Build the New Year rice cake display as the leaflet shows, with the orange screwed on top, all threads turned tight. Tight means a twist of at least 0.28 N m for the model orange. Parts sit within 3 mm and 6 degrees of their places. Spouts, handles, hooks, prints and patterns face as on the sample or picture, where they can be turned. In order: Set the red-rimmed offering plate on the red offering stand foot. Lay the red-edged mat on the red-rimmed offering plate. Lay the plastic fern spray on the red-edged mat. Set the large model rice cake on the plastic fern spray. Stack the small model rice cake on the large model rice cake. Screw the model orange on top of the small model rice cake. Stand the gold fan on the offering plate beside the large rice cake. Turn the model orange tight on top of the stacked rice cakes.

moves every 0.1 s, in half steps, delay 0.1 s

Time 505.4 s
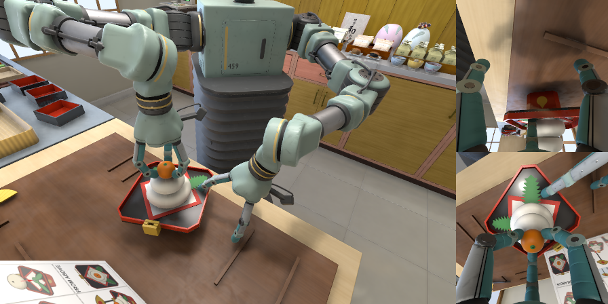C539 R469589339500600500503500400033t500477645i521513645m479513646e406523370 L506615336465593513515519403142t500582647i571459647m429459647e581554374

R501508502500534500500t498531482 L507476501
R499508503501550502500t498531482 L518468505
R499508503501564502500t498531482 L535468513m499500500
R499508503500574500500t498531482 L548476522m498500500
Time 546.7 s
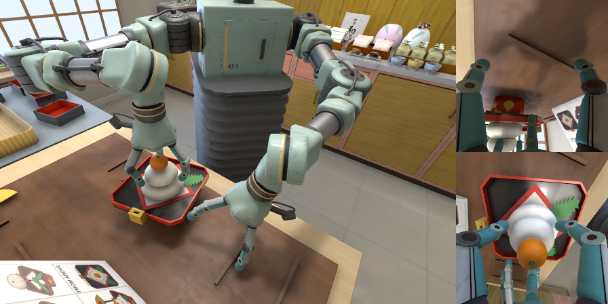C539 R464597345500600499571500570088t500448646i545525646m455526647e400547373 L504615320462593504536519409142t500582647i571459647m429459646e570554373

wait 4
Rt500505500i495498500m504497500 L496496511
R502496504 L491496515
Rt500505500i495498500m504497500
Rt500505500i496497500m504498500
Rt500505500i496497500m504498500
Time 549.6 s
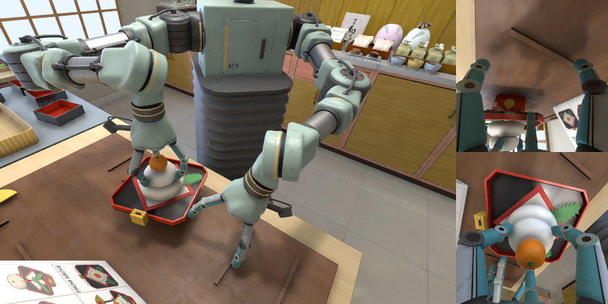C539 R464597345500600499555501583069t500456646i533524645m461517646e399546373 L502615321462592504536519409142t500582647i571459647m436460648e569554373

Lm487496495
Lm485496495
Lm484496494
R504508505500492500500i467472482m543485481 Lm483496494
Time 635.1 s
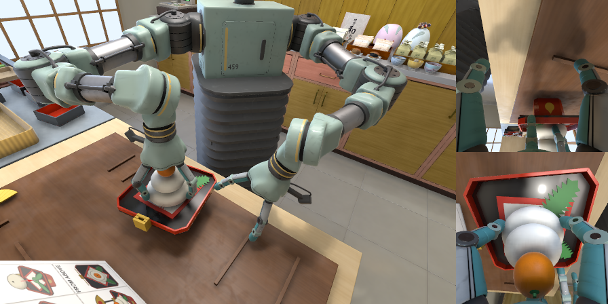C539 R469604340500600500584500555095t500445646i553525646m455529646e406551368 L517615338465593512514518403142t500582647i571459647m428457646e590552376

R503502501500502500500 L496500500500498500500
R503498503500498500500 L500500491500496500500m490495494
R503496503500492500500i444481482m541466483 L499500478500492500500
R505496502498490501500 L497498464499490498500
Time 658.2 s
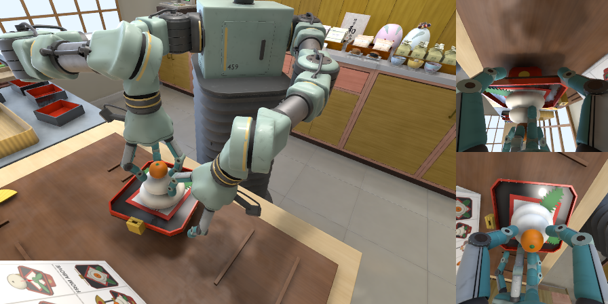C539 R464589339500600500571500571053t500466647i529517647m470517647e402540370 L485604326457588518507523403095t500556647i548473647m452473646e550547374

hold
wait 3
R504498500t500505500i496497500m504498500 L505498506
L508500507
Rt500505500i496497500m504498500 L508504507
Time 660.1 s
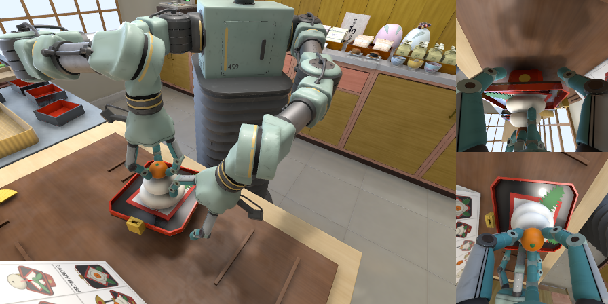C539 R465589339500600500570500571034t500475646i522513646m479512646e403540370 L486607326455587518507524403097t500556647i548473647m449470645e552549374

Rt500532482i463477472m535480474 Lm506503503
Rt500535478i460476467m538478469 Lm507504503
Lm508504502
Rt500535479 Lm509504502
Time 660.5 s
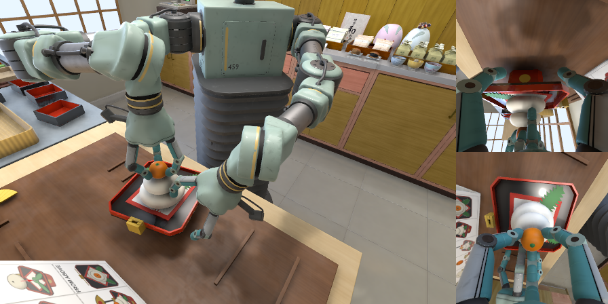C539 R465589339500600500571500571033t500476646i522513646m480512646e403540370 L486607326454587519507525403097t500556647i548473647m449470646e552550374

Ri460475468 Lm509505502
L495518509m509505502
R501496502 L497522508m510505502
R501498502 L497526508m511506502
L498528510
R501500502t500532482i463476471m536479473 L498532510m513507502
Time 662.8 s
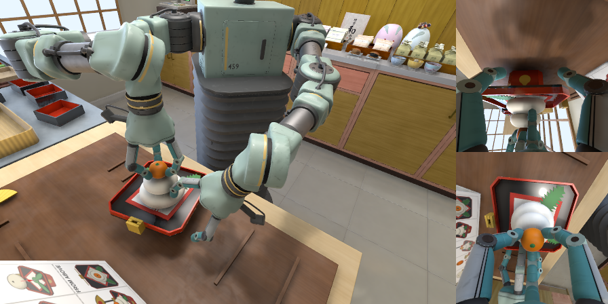C539 R465589339500600500571500571033t500476646i522513646m480512645e403541370 L487608326450584520506527404100t500556647i548473647m445469645e552552374

R501508502500496500500 L498550505
R501508502500492500500 Lm540520497
R501508502500478500500 Lm506502500
R502506504500456500500 Lm498499502
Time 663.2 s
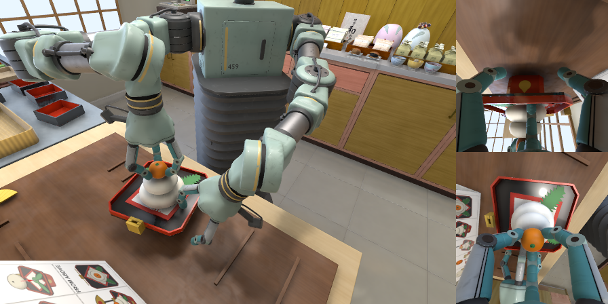C539 R465589339500600499569500572033t500476646i522513646m480512645e403541370 L486612326452586520506526404082t500556647i548473647m469481644e550553375

R503506501502436499500 Lm494497503
R503506501502422499500i462473468 Lm493497503
R503508501500420500500 Lm491497504
R503506503500426500500t500534479i464471468m539481470 Lm492497503
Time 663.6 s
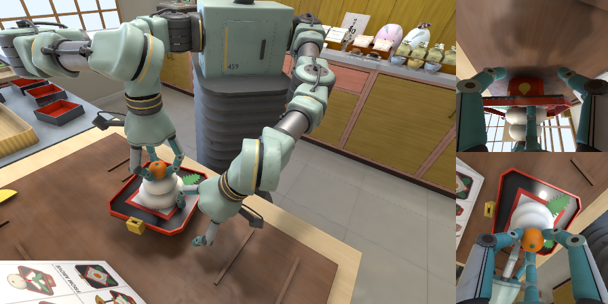C539 R465589339500600500543500590033t500476646i521514645m478510645e403539370 L487613325454587518507524403088t500556647i548473647m462476645e550553375

R505506502500442500500 Lm491497503
Lm490497503
Lm489497502
R505506502500492500500 Lm488497502
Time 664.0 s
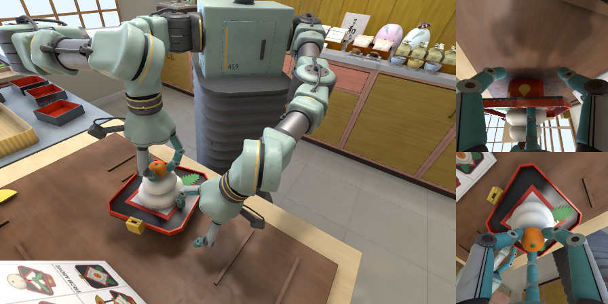C539 R465589339500600500515500599033t500476646i523513646m481513645e402538370 L488613325454587518507524403091t500556647i548473647m459474646e550553375

Rt500534480m536479472 Lm488497502
L492512510m487496502
R504506500 Lm487496501
Rm533476473 Lm487496501
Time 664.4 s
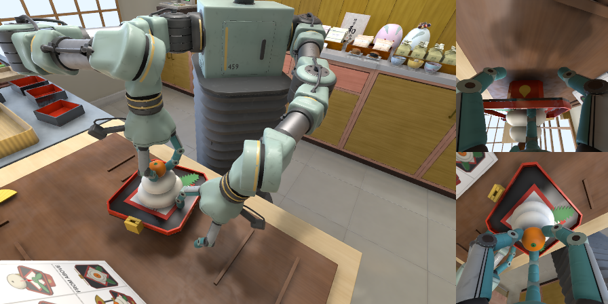C539 R465589339499600499514501599033t500477646i526511646m484514644e402537370 L488613325455587518507524403093t500556647i548473647m455474647e550553375

Ri458476468m532475473 Lm487496500
Lm487496500
Lm487496500
Lm487496500
Rt501534480i457477468m531475473 Lm486495500
L493510510
R506504499501496497500 L497510508m486495499
R507504501501494497500t501533480m530474473 L499508507
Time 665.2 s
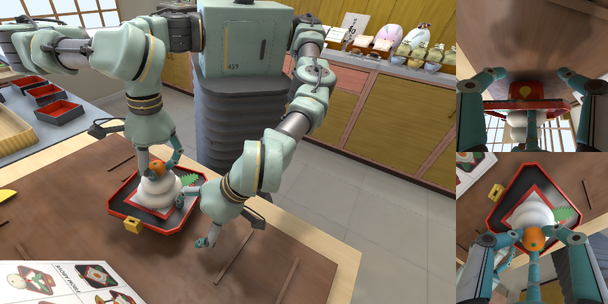C539 R464589339499600500514501599033t500477646i526511646m484514644e402537370 L489614325455587518507524403094t500556647i548473647m453473647e551553375

R507504501501480497500 L499508507
R505504502500460500500t501534480i457477468
R506504504500432500500t501534480i457477468m530474474
R506504504500400500500t501534480 Lm490497500
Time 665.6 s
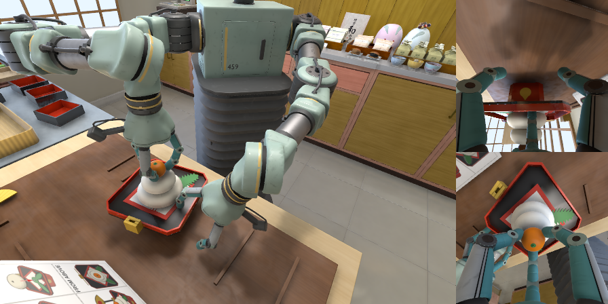C539 R464589339500600500502500600033t500476646i524513645m481512645e402537371 L489614325455588518507524403097t500556647i548473647m450471646e551554375

R507504506500376500500t501534480i459474467m534477473 Lm491497500
R506506508502362499500
R504506509502356499500t501534480i464471468m538481473 Lm491498500
R502506510502354499500 Lm492498500
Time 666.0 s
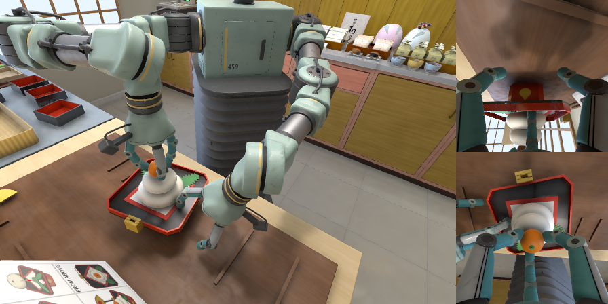C539 R464589339500600500442500581033t500477646i518517645m476509645e402534371 L489614325455588518507524403097t500556647i548473647m450471646e552553375

R502506508500360500500t501534480i466469469m539482473
R503506507500376500500t501534479i466469470m539482473 Lm493499500
R504504505500408500500 Lm494499501
R504504505500444500500t501534479i466468469m539482473 Lm495500501
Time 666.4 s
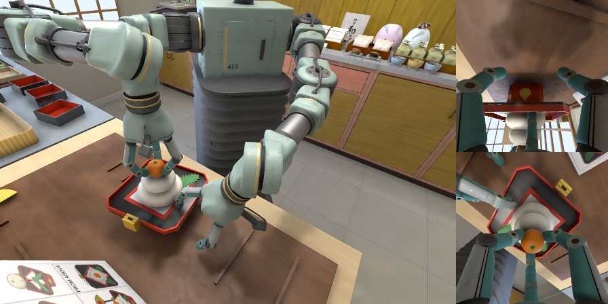C539 R464589340500600500402500521033t500478645i519517645m477511645e401531372 L489614325456588518507523403098t500556647i548473647m448471646e551554375

Lm496500501
Lm497500500
Ri466467469m539482473 Lm498501500
Lm499501500
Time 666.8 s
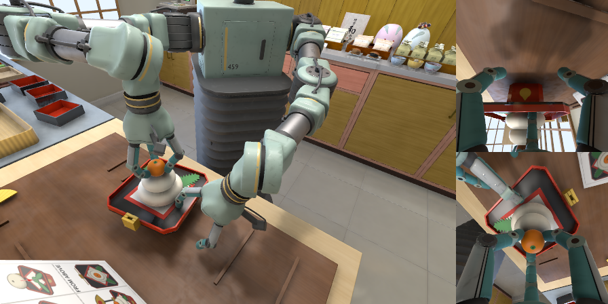C539 R464589340500600500400500505033t500478645i519517645m477511645e401530372 L489614325456588518507523403098t500556647i548473647m448471647e551554375

R505504502500494500500t501533480i466467468m540482473 Lm500501501
R505504502500470500500 L498502505
R505504502500440500500 L500502504m501501501
R503504503498404501500 Lm501501501
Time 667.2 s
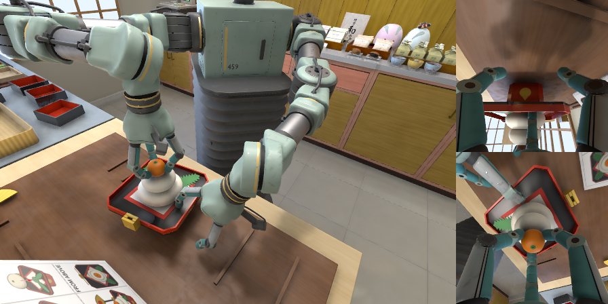C539 R464589341500600500400500498033t500477645i520515645m478512645e401530372 L489614325456588518507524403097t500556647i548473647m449471647e551553375

R504504505498380501500 L503502505m502502501
R503504505500364500500
R503504505500358500500t500532481i466467468m539482473 Lm503502501
R502504504500354500500
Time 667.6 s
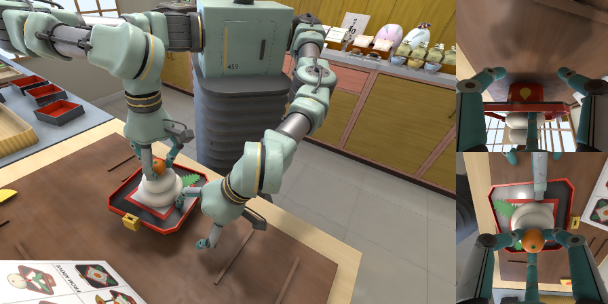C539 R464589341500600500421500439033t500477645i521515646m479513645e401528372 L489614325456588518507524403097t500556647i548473647m449471647e551553375

R502504504500354500500 Lm504502501
R502504504501356502500 Lm505503500
R502504504501362502500
R502504504501380502500i462471468m535479474 Lm505503500
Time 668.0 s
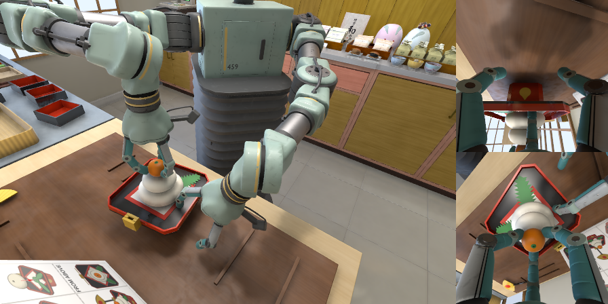C539 R463589341500600500488500401033t500477645i524512646m482515645e401525373 L489614325456588518507524403096t500556647i548473647m450471647e551553375

R503504505500404500500
R503504505500438500500 Lm506503501
hold
hold
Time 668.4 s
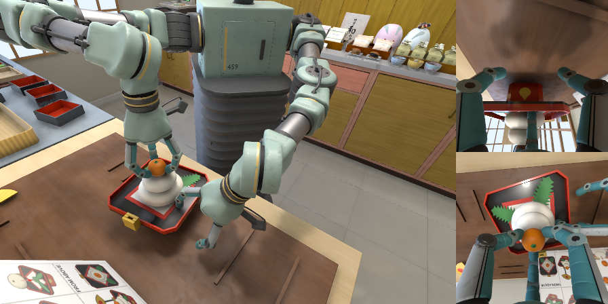C539 R463589341501600499537499407033t500477645i524512646m482514645e401524374 L489614325456588518507524403097t500556647i548473647m450471646e551553375

Lm507504501
R504504505501498502500t501533481i461472468m534478474
Lm508505501
hold
L503500505t500509500i508495500m499500502
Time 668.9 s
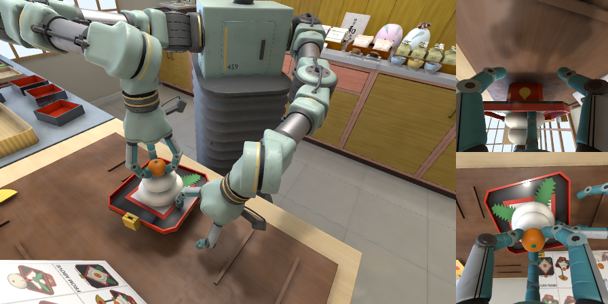C539 R463589341500600500540499408033t500477646i524512646m481514645e401523374 L489614325456588518507524403096t500556647i548473647m450471646e551553375

L503496505t500518500i515491500m490494502
L503490505t500524500i521487500m479488501
Rt501533480i461473467m533478474 L501482506t500518499m476486498
Rt501534480i460473466 L499476507m475485494
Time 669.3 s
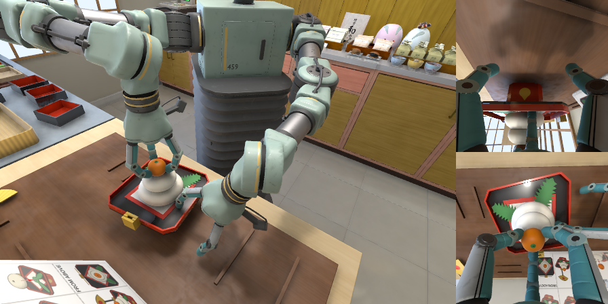C539 R463589341500600500540500408033t500476646i524512646m481513645e401523374 L490614324456588518507523403121t500573647i562464647m447470650e552553374

Rt501534480i459473465m533479475 L498470510t500503499m475484490
Rt501534480i460474468 L503472505t500501500i501500500m483488491
L503476505500500500500m483486490
L502484504499498498500t500499500m489489492
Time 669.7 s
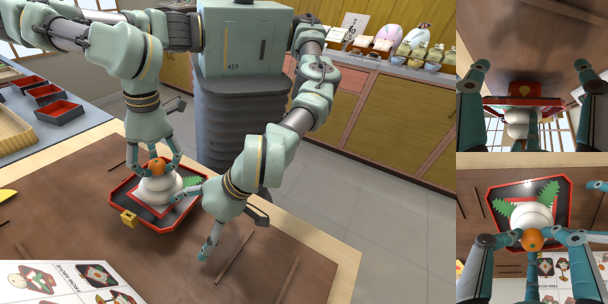C539 R463589341500600500540500408033t500476646i524512645m481512645e401523374 L490610324457589518508523403142t500583646i571459647m429462648e553551374

L506488499499494498500t500499500m503501501
L506490499498492496500m507504503
L508490498498490496500m508505504
L507490497500490496500
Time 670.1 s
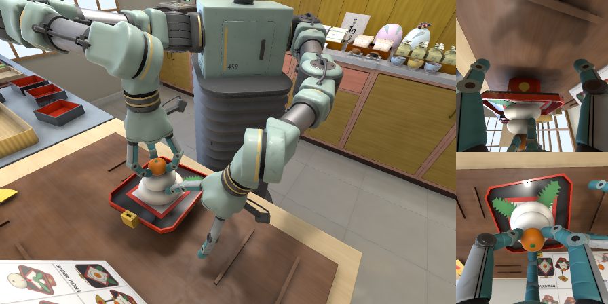C539 R463589341500600500540500408033t500476646i524512645m481512645e402523374 L490609324458589516510523403142t500582646i571459647m424455644e553549374

Rt501534480 L507490497500488496500
Rt501534480m532478475 L507492497500488496500
Rt501534480 L507494497497488495500
Rt501534480i460474468 L507496497497488495500
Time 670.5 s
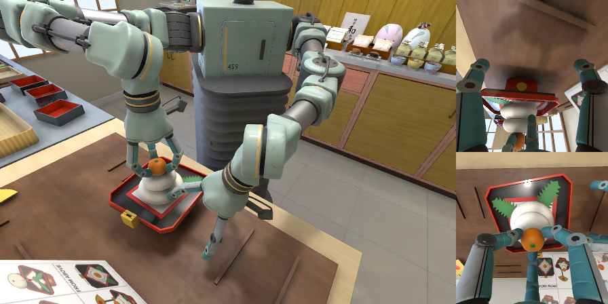C539 R463589341500600500540500408033t500476646i524512645m481512645e402523373 L491607323459590514517522404142t500582646i571459647m429458646e554548374

Rt501534480i460474467 L506498495497488495500
Rt501534480 L506502495498488496500
Rt501534480 L506504495498488496500
Rt501534480i460475468 L505504497498488496500
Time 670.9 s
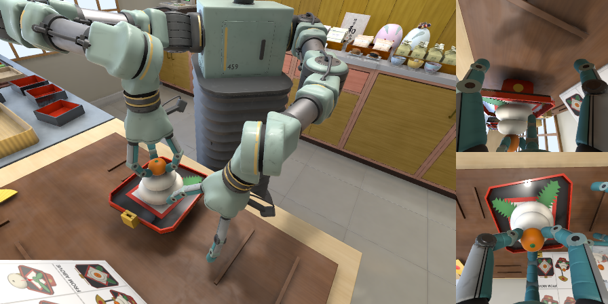C539 R463589341500600500540500408033t500476646i524512645m481512645e402523373 L492608321461592510524520405142t500582646i571459647m429458646e555548374

Rt501534480m532478476 L505504497498488496500
Rt501534480 L505504497498490496500
Rt502534480i460474467 L505504497498492496500
Rt502534480 L504504500
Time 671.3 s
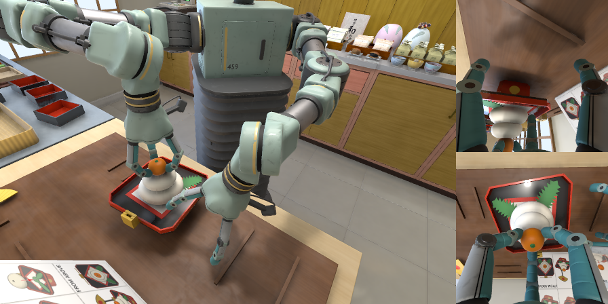C539 R463589341500600500540500409033t500476646i523512645m481512645e402523373 L492609320462592507530519407142t500582646i571459647m429458646e556548373

Rt502534480
Rt502534480
Rt502534480
Rt502534480
Rt502534480m531478476
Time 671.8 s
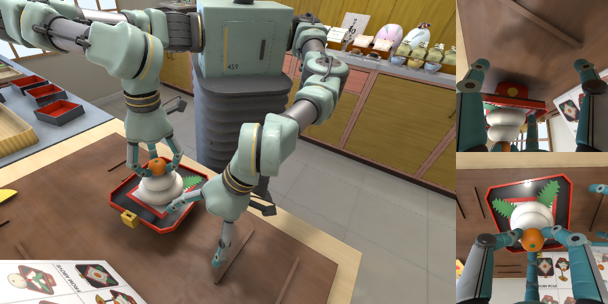C539 R463589341500600500540500408033t500476646i523512645m481512645e402523373 L493609319463593506532518407142t500582646i571459647m429458646e556548373

Rt502534480i460475467
Rt502534480
Rt502534480i459475467 L502496504
Rt502534480i459474466 L501496502
Rt502534480
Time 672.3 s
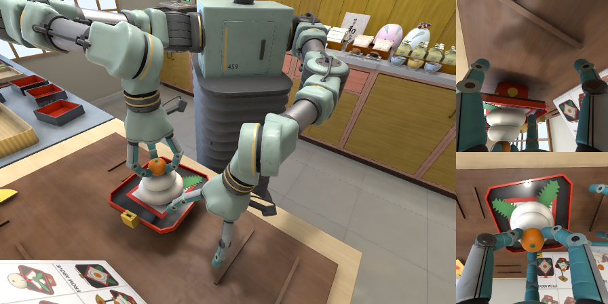C539 R463589341500600500540500409033t500476646i523512645m480512645e402523373 L493609319463593506532519407142t500582646i571459647m429458646e556548373

Rt502534480i460474467
Rt502534480
Rt502534480
Rt502534480
Rt502534480m531478477
Rt502534480 L502506508
R501506502t502534480 L501512511
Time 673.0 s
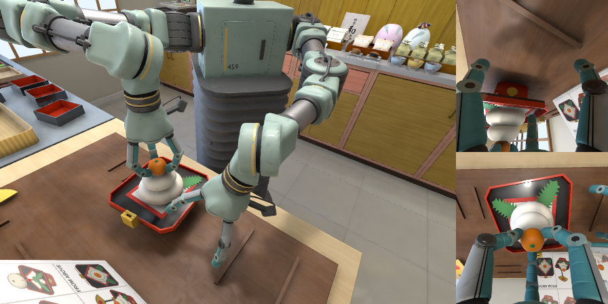C539 R463589341500600500540500409033t500476646i523512645m480512645e402523373 L492609319463593506532518407142t500582646i571459647m429458646e555548374

R501508502t502534480 L501522513
Rt502534480 L502524510
Rt502534480 L502522508
Rt502534480 L501518506
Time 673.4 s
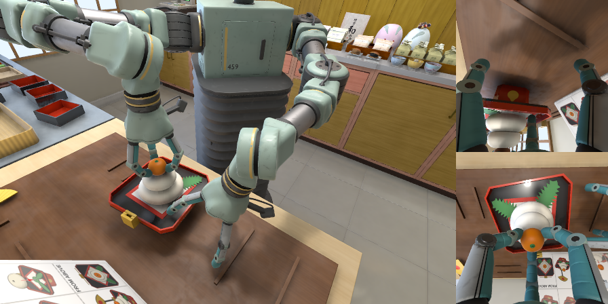C539 R463589341500600500540500409033t500476646i523512645m480512645e402523373 L492613320463593506532519407142t500582646i571459647m429458646e556550374

Rt502534480 L497510503500498500500
Rt502534480 L492506502
Rt502534480 L488502499
Rt502534480i459474466 L486500498m500501500
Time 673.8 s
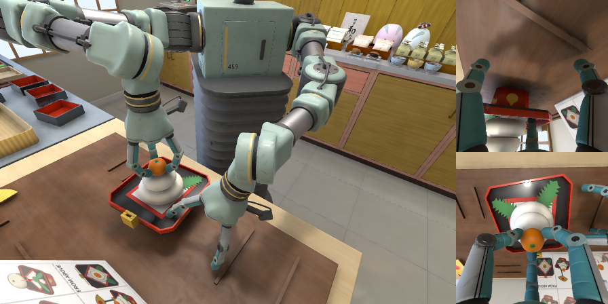C539 R464589341500600500540500409033t500476646i523512645m480512645e402523373 L492615320463593506533519408142t500582646i571459647m429458646e555551374

Rt502534480i460474467 L484498499
Rt502534480 L482498499m501502501
Rt502534480 L480498500499498498500
Rt502534480m531479477 L480498500m501502501
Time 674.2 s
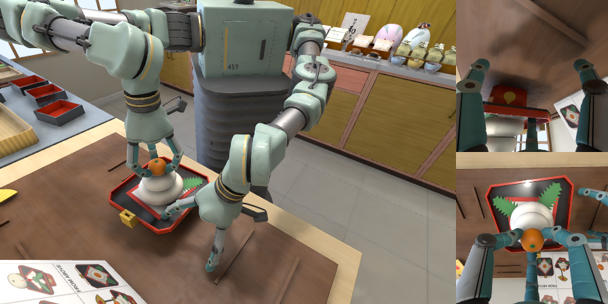C539 R464589341500600500540500409033t500476646i523512645m480512645e402523373 L489615319463593506533519408142t500582647i571459647m428458646e550552375

Rt502534480 L481500502
Rt502534480 L484500503500498500500
Rt502534480 L489500505
Rt502534480
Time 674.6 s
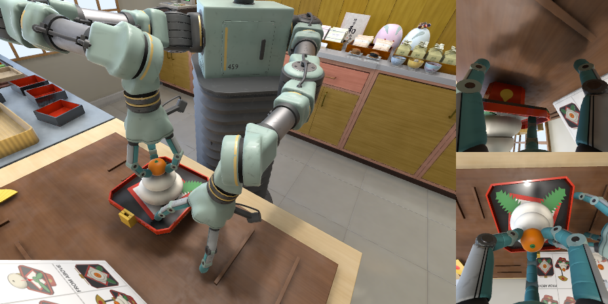C539 R463589341500600500540500408033t500476646i522513645m480511645e402523373 L486615319463593505534519408142t500582647i571459647m428459646e544552376

Rt502534480m531479478
Rt502534480 Lm502502501
Rt502534480i460473466
Rt502534480
Rt502534480i461473467 L502498504495500498500
R502510504t502534480 L502498504488500499500
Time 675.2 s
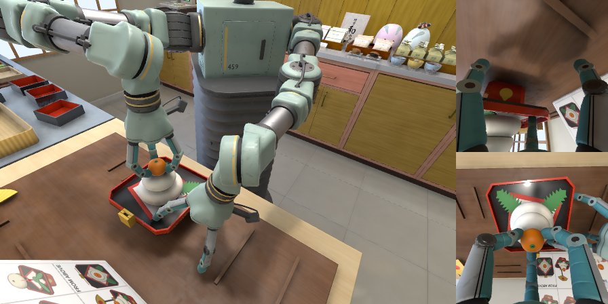C539 R463589341500600500540500408033t500476646i522513645m479511645e402523373 L485615319462592505534519408142t500582647i571459647m429459646e543552376

Rt502534480m531480478 L499498503480500500500
Rt502534480 L496498500476500500500m502501501e558510491
Rt502534480 L489498501472502502500
Rt502534480i461472466 L484496499471504500500
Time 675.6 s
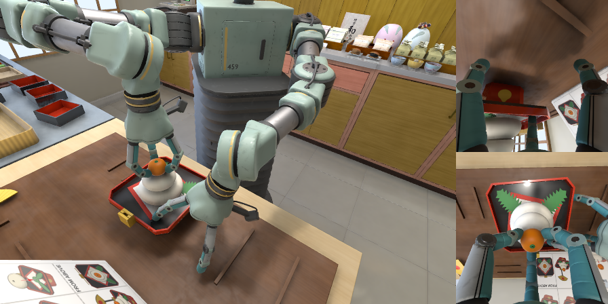C539 R464589341500600500540500408033t500476646i522513645m479511645e402523373 L485615318462592498534512407142t500582647i571459647m429459646e551552375

Rt502534480i461472467 L481496498473506499500
Rt502534480i462472467 L479494497477508498500
Rt502534480 L479494497479510497500
Rt502534480i462472468m532481478 L477494498483512497500m503500501
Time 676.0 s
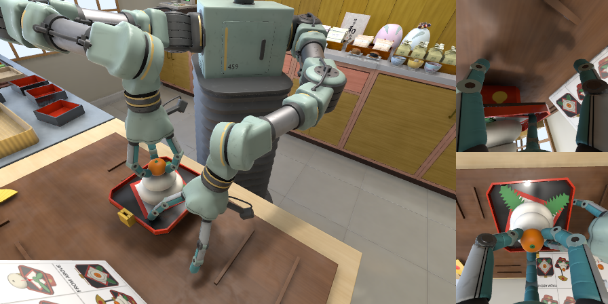C539 R464589341500600500540500408033t500476646i522513645m479511645e402523373 L482614317461591485532498405142t500582647i571459647m428460647e556553374

Rt502534480i462472467 L478496499486514498500
Rt502534480i462472468 L480498500490512498500m502499501
Rt502534480 L485498500495510498500
Rt502534480 Lm502498500
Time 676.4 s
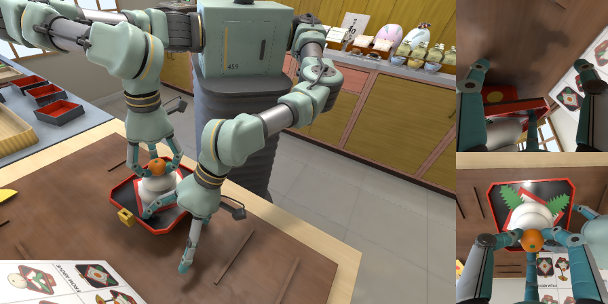C539 R464589341500600500540500408033t500476646i522513645m479511645e402523373 L478614316461590481525490404142t500582647i571459647m429461647e554553374

Rt502534480
Rt502534480 Lm502497500
Rt502534480
Rt502534480 L502500504
Rt502534480i462471467m532482478 L502500504497502499500m502497500
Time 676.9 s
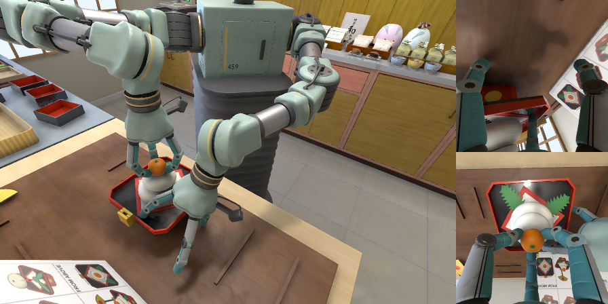C539 R464589341500600500540500408033t500476646i522513645m479511645e402523373 L477613316460590481523490403142t500582647i571459647m429460647e552553374

Rt502534480 L497500503497504497500m502496500
Rt502534480i463472469 L492500502495508498500
Rt502534480 L485500500493512499500
Rt502534480 L482500499491516500500
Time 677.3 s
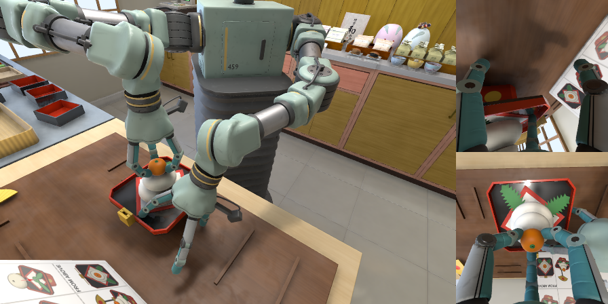C539 R464589341500600500540500408033t500476646i522513645m479511645e402523373 L476613316460590480521488403142t500582647i571459647m429460647e552553374

Rt502534480m531482479 L480498500488518499500
Rt502534480 L478496501488520497500
Rt502534480i463471468 L478496499488520497500
Rt502534480 L478496499488520497500
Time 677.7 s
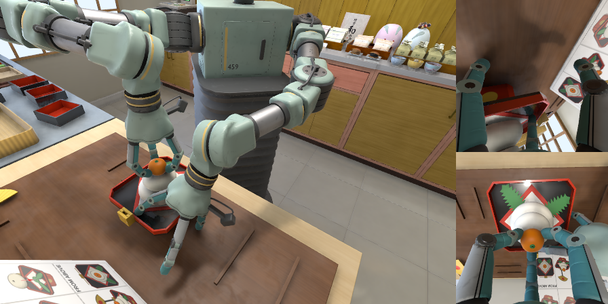C539 R464589341500600500540500408033t500476646i522513645m479512645e402523373 L472613315458588479512483402142t500582647i571459647m428459646e550553375

Rt502534480 L480496500490518498500
Rt502534480 L482496504492516497500m504497500
Rt502534480
Rt502534480 L495498504497506497500
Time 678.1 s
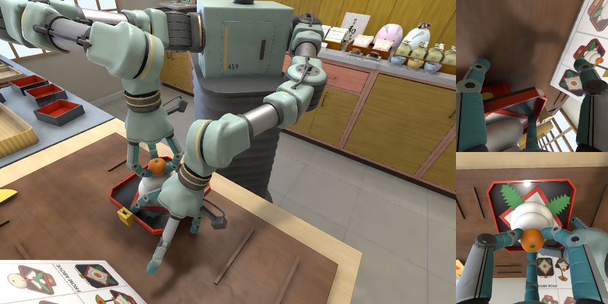C539 R464589341500600500540500408033t500476646i522513645m479512645e402523373 L469612315456588479502478402142t500582647i571459647m429459646e546553376

Rt502534480
Rt502534480
Rt502534480 Lm503497501
Rt502534480
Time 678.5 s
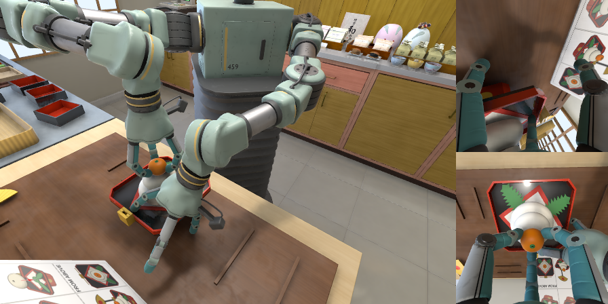C539 R464589341500600500540500408033t500476646i522513645m479512645e402523373 L469612315456588479501478403142t500582647i571459647m429459646e545553376

Rt502534480 L503498503m504498501
Rt502534480 L505492502m504498501
Rt502534480 L512486501499498498500
Rt502534480 L521478502504490500500
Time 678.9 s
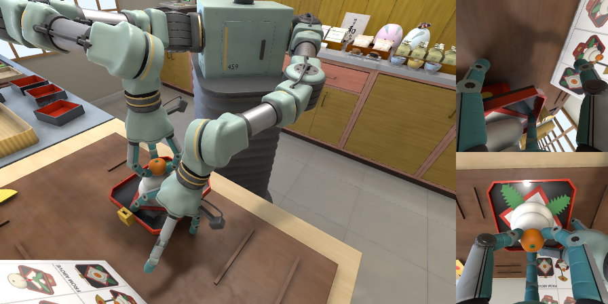C539 R464589341500600500540500408033t500476646i522513645m479512645e402523373 L469612315456588479501478403142t500582647i571459647m429458646e545553376

Rt502534480 L532478503511482499500m503499501
Rt502534480 L545480506520472500500m499502500
Rt502534480 L554488508528468498500m497502500
Rt502534480 L565494512537466498500
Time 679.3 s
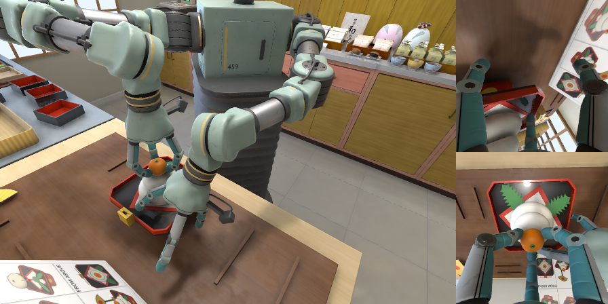C539 R464589341500600500540500408033t500476646i522513645m479512645e402523373 L474609315459589481511484402142t500582647i571459647m431458647e549551375

Rt502534480 L573498515540468497500
Rt502534480m531483480 L575500520545476497500m500501500
Rt502534480i463471469 L576502526540482497500
Rt502534480 L574502536534488497500
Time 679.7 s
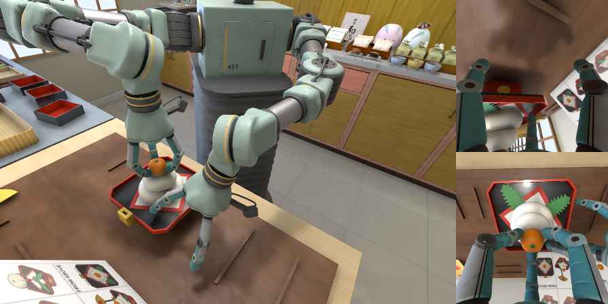C539 R464589341500600500540500408033t500476646i522513645m479512645e402523373 L485609317463593495528506404142t500582647i571459647m429459647e553549374

Rt502534480 L569500541523494498500
Rt502534480 L561498542515504500500
Rt502534480 L549500535506514499500
Rt502534480 L535504528502522499500
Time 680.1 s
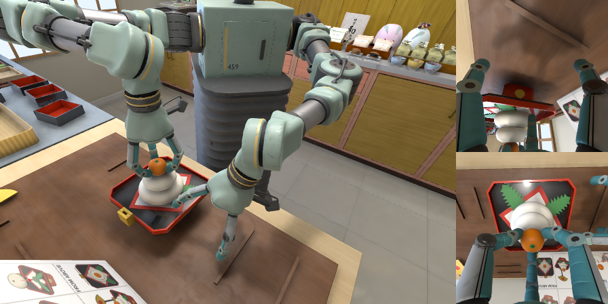C539 R464589341500600500540500408033t500476646i522512645m480512645e402523373 L496610324463593506530518406142t500582647i571459647m429459647e563549373

Rt502534480 L523510520500522500500
Rt502534480 L512516516500518500500
Rt502534480 L507520510
Rt502534480m530482480 L503520507500506500500
